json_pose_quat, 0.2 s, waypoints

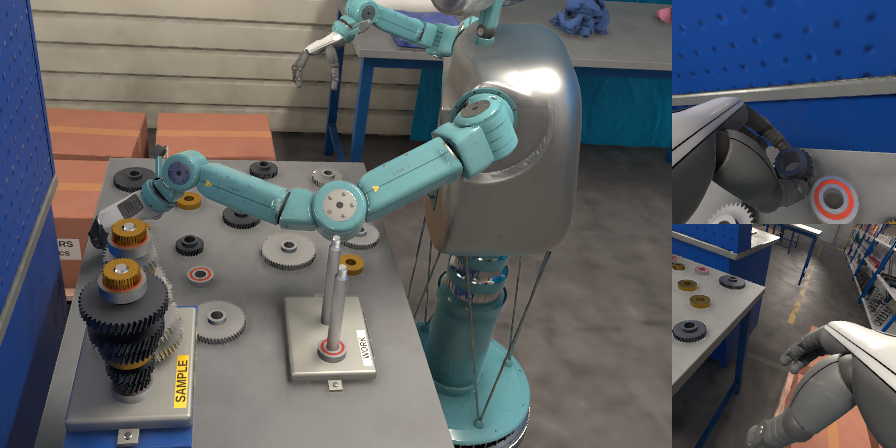R 471 -282 134, -7 42 -91, 98 17 0, 75, tips 15 2 125, 21 92 126, 4 92 125. L 748 390 54, 32 -28 -90, -66 -75 0, 19, tips 15 -23 124, 18 -71 125, 7 -44 64. Base. Camera 257 1421 879, 6 -82 -57, -99 -14 10
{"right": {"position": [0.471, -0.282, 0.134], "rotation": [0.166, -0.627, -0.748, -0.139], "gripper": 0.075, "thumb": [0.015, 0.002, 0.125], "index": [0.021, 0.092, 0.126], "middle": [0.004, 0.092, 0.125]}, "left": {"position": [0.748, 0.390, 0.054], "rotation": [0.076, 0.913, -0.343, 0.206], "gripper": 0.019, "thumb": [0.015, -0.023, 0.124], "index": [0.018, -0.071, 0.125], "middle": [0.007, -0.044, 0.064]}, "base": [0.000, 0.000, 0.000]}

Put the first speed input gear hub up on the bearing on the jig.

{"right": {"position": [0.471, -0.282, 0.133], "middle": [0.004, 0.091, 0.125]}, "left": {"position": [0.740, 0.343, 0.081], "rotation": [0.084, 0.903, -0.371, 0.201], "gripper": 0.004, "thumb": [0.021, -0.060, 0.109], "index": [0.021, -0.034, 0.109]}}
